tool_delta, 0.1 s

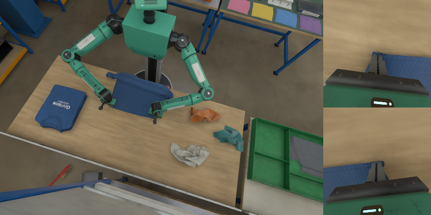R -325 1308 531, 0 100 0, -97 0 25, 3. L 47 1308 439, 0 100 -1, -96 0 28, 3. Base. Camera 2123, 7 93 37, 100 -8 0

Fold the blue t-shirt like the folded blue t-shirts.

R497500488500503501502 L498500487501502500503
